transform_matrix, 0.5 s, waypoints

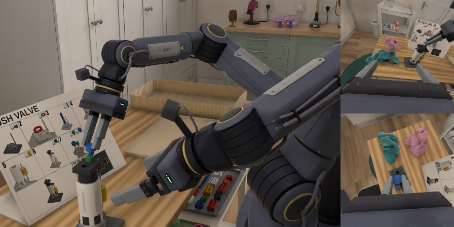R 513 163 257, 13 48 -87, 97 -25 0, 24. L 296 356 302, 85 -5 -52, -1 -100 8, 110. Base. Camera -20 947 670, 36 -87 -35, -92 -38 -1
right matrix: 0.221 0.967 0.125 0.513 0.838 -0.254 0.482 0.163 0.499 -0.001 -0.867 0.257; gripper: 0.024
left matrix: 0.525 -0.007 0.851 0.296 0.066 -0.997 -0.048 0.356 0.849 0.081 -0.523 0.302; gripper: 0.110
base: 0.000 0.000 0.000

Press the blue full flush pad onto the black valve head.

right matrix: 0.217 0.967 0.133 0.519 0.839 -0.254 0.481 0.186 0.499 0.007 -0.866 0.234; gripper: 0.014
left matrix: 0.525 -0.007 0.851 0.296 0.066 -0.997 -0.049 0.356 0.849 0.082 -0.522 0.302
